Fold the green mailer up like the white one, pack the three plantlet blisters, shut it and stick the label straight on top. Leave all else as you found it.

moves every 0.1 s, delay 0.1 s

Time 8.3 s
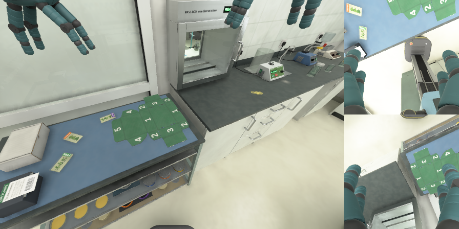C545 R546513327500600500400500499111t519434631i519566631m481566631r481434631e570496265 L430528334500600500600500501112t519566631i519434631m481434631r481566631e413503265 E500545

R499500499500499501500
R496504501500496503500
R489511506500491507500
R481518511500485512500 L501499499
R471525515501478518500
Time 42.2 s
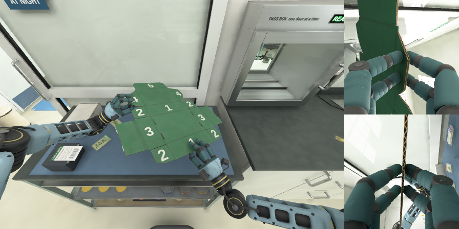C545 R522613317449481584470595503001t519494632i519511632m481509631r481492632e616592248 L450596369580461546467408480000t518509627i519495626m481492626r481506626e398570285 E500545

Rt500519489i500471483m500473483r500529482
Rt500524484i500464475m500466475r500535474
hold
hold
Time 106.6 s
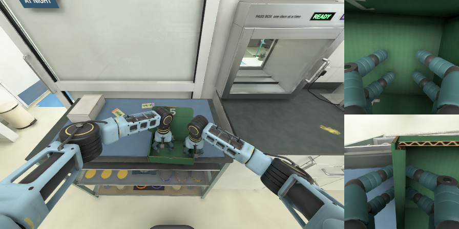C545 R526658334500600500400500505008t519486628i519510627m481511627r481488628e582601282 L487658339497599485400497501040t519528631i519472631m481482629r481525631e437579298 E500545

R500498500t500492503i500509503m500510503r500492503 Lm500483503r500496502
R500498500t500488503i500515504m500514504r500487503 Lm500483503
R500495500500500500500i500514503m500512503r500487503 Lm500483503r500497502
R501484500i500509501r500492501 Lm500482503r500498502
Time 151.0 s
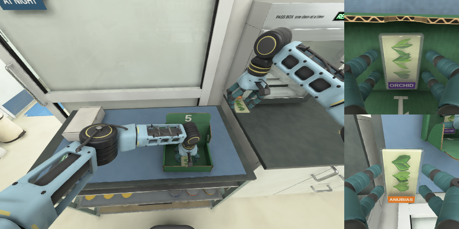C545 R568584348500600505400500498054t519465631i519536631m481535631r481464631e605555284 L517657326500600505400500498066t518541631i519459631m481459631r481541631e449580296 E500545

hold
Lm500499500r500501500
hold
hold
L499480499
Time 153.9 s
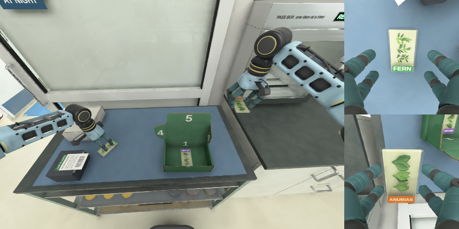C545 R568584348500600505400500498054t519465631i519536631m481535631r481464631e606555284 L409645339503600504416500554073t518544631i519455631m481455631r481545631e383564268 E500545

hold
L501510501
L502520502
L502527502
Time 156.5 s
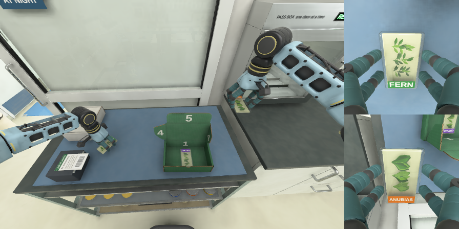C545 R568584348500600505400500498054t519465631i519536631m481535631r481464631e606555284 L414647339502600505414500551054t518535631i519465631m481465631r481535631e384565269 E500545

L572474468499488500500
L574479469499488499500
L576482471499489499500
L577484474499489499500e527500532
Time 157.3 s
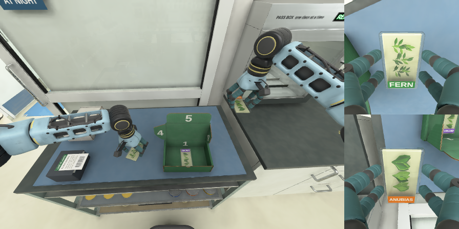C545 R568584348500600505400500498054t519465631i519536631m481535631r481464631e606555284 L460633323501600505404499528054t518535631i519465631m481465631r481535631e395564282 E500545

L581491494500489499500
L581493498500489499500
L581496503500488499500
L580501507500488499500
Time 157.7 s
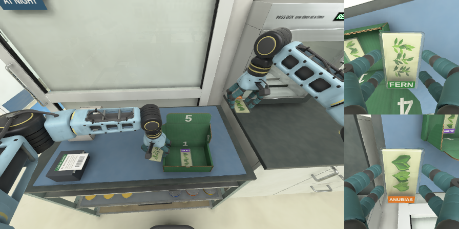C545 R568584348500600505400500498054t519465631i519536631m481535631r481464631e606555284 L486630321500600505401499516054t518535631i519465631m481465631r481535631e414565295 E500545

L577511511500488499500e580510512
L569520513501489499500e574512504
L548519510e555510500
L526512506501496499500
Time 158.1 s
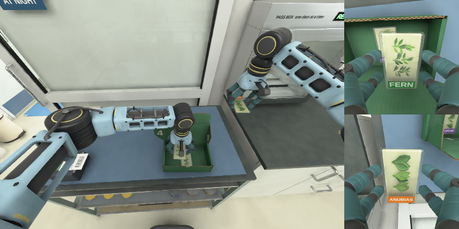C545 R568584348500600505400500498054t519465631i519536631m481535631r481464631e605555284 L511633324499600504400499502054t518535631i519465631m481465631r481535631e438568300 E500545

hold
hold
hold
hold
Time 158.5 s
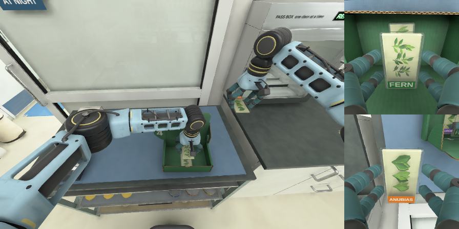C545 R567584348500600505400500498054t519465631i519536631m481535631r481464631e605555284 L517636326499600505400500499054t518535631i519465631m481465631r481535631e445569299 E500545

L498516499
L498532499501500499500
L497544499501499499500
L497545499
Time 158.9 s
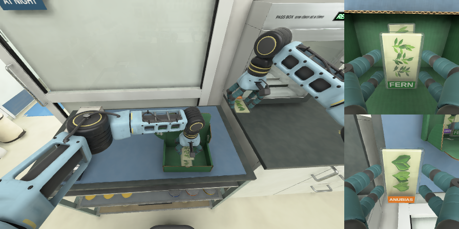C545 R568584348500600505400500498054t519465631i519536631m481535631r481464631e605555284 L517640326500600505400500499054t518535631i519465631m481465631r481535631e446571299 E500545

L497537498
L498527498
L499515498
Li500504500m500505500r500495500
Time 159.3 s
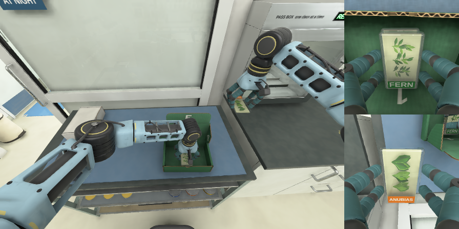C545 R568584348500600505400500498054t519465631i519536631m481535631r481464631e605555284 L517653326500600506400500498054t518535631i519465631m481465631r481535631e447578297 E500545

Lt500499500i500501500m500502500r500498500
Lt500501500i500499500m500499500r500501500
Lt500504500i500497500m500497500r500503500
Lt500505500i500495500m500495500r500505500
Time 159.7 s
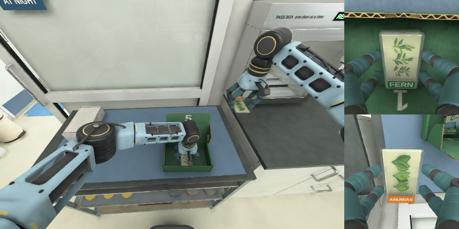C545 R568584348500600505400500498054t519465631i519536631m481535631r481464631e605555284 L517654326500600506400500498056t518536631i519464631m481464631r481536631e447578297 E500545

L499500499t500508500i500492500m500492500r500508500
Lt500506500i500494500m500494500
Lt500503500r500504500
hold
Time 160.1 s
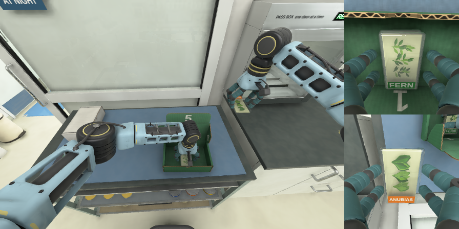C545 R567584348500600505400500498054t519465631i519536631m481535631r481464631e605555284 L517655326500600506400501498071t518544631i519457631m481457631r481543631e447579297 E500545

hold
R482491482e502491497 L499483499
R466484465e504484495 L499466499e496482506
R450488450e505484494 L499451498500500501500e493475507
R444500445e502491497 L494448496e490474507
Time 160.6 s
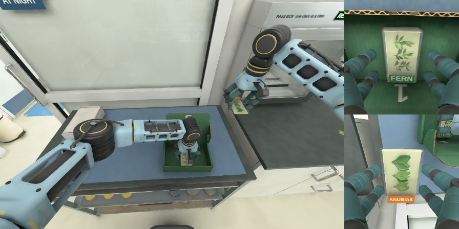C545 R562582342500600506400500498054t519465631i519536631m481535631r481464631e606552282 L517649326501600506400501498071t518544631i519456631m481456631r481544631e446577297 E500545

R441519448 L471459492498500501500e467480505
R442534456 L444472489497500500500e442486501
R443546466 L421483486496500500500e422489494
R444555474 L410487483496500500500e415491485
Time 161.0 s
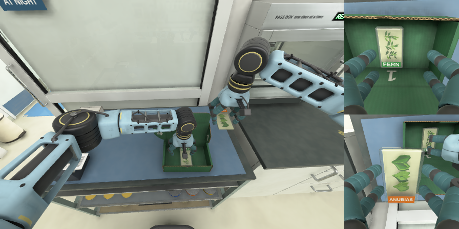C545 R544588328501600506400501498054t519465631i519536631m481535631r481464631e605551283 L507636324500600505400500498072t518544631i519456631m481456631r481544631e437570300 E500545

R447561482 L407490480495500500500e416490476
R452566489 L408491479495501501500e420489468
R458570496 L409492478495501501500
R463573502e471537515 L409493478495501501500
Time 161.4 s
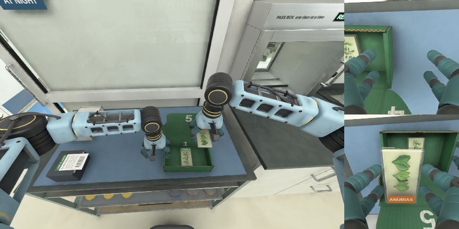C545 R529607322501600505400501498054t519465631i519536631m481535631r481464631e600558289 L479633318501600501400501499072t518544631i519456631m481456631r481544631e411566293 E500545

R471576508501500501500 L409493479495500501500
R477574511 L408494482495500501500
R486554509 L408494487495500501500
R493530505 L412495492
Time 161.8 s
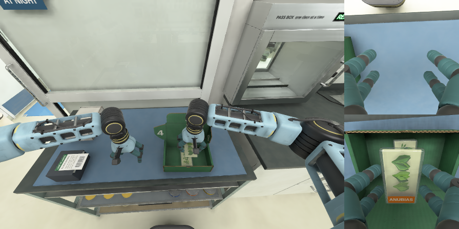C545 R519631325500600505400501499054t519465631i519536631m481535631r481464631e591569293 L451630312501600496400501499072t518544631i519456631m481456631r481544631e389563276 E500545

R499511501 L436496495
R501503500 L463498497
hold
hold
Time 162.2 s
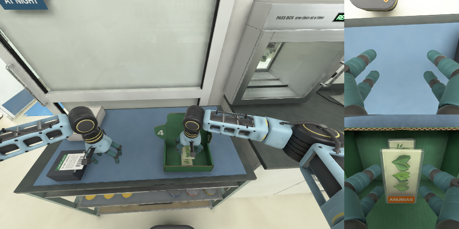C545 R518636326500600505400500498054t519465631i519536631m481535631r481464631e589573294 L431629311501600494400501499072t518544631i519456631m481456631r481544631e379561260 E500545

hold
hold
hold
L501499498
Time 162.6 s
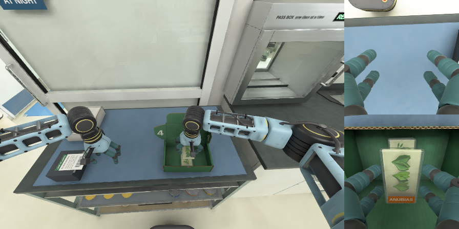C545 R518636326500600505400500499054t519465631i519536631m481535631r481464631e589573293 L430629311500600493400500499072t518544631i519456631m481456631r481544631e378561259 E500545

L502499498
hold
hold
hold
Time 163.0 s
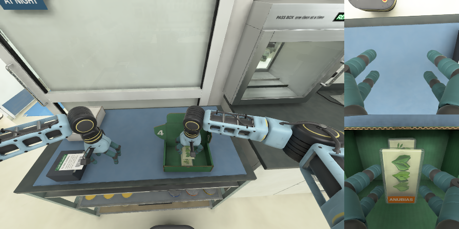C545 R518636326500600506400500499054t519465631i519536631m481535631r481464631e589573293 L431629311500600493400500499072t518544631i519456631m481456631r481544631e379561260 E500545

hold
R500513499
R500527499
R500537499 L501499499
R500537500
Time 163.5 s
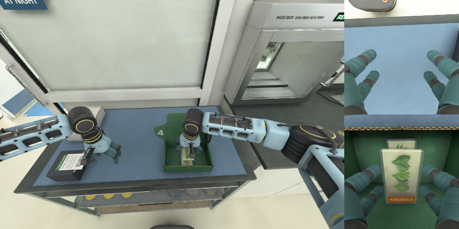C545 R518641326500600505400500499054t519465631i519536631m481535631r481464631e588574293 L431629311500600493400500499072t518544631i519456631m481456631r481544631e379561260 E500545

R500530499
R500522499
R501513499
R501506499500501501500i500496500m500495499r500505500
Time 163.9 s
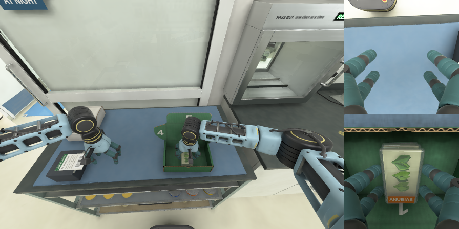C545 R518650326500600505400500498054t519465631i519536631m481535631r481464631e586579292 L431629311500600493400500499072t518544631i519456631m481456631r481544631e379561260 E500545

Rt500501500i500499500m500498500r500502500
Rt500499500i500501500m500501500r500499500
R501500499500500500500t500497500i500503500m500503500r500497500
Rt500495500i500505500m500505500r500495500
Rt500492500i500508500m500509500r500492500
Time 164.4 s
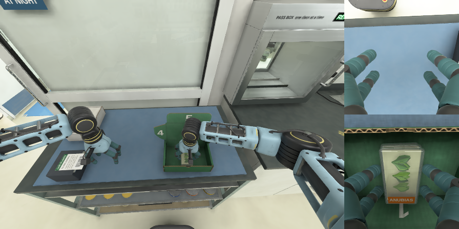C545 R518651326499600505400500499057t519464631i519537631m481536631r481463631e586580292 L431629311500600493400500499072t518544631i519456631m481456631r481544631e379561260 E500545

Ri500506500m500507500r500494500
hold
hold
hold
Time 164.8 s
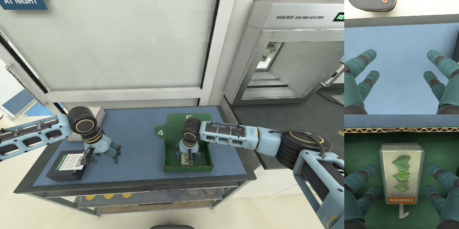C545 R518651326500600505400500499072t519456631i519544631m481544631r481456631e586580292 L431629311500600493400500499072t518544631i519456631m481456631r481544631e379561260 E500545

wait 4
R501500500
hold
hold
hold
R501500499498500500500 L499496503498494496500
R501501500496500500500t500498500i500503500m500503500r500497500 L499493508496488491500t500499500i500501500m500501500r500499500
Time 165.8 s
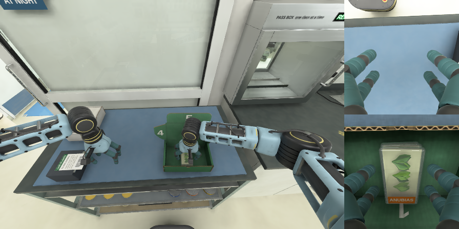C545 R518651326500600505400500499072t519456631i519544631m481544631r481456631e586580292 L431629311500600493400500499072t518544631i519456631m481456631r481544631e379561260 E500545

R500502500495500500500 L501492513494481486500t500495500i500508500m500508500r500493500
R500503501494500500500t500495500i500505500m500505500r500495500 L506494516492476482500i500505500m500505500r500496500
R500503500494500500500t500495500i500505500m500504500r500495500 L511496518491473481500t500499500i500502500m500502500r500498500
R501503501494500500500t500495500i500505500m500505500r500495500 L516498519490472481500t500491499i500512499m500512499r500488499e504501509
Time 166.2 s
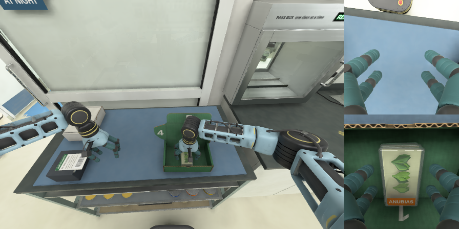C545 R518652327500600499400500499079t519452631i519548631m481548631r481452631e585580293 L432627315517598488404514478063t518540631i519461631m481461631r481540631e378561259 E500545

R501503500494500500500t500495500i500506500m500506500r500494500 L521499519489471481500t500495500i500504500m500504500r500495500
R501504501494499500500t500495500i500505500r500495500 L525499518488471482500t500495500i500505500m500505500r500495500
R501508501494499500500t500494500i500506500m500507500r500494500 L528500517487470482500t500497500i500505500m500505500r500495500
R501513503493500500500t500495500i500505500r500495500 L529500515487470482500t500491499i500514498m500514498r500486498
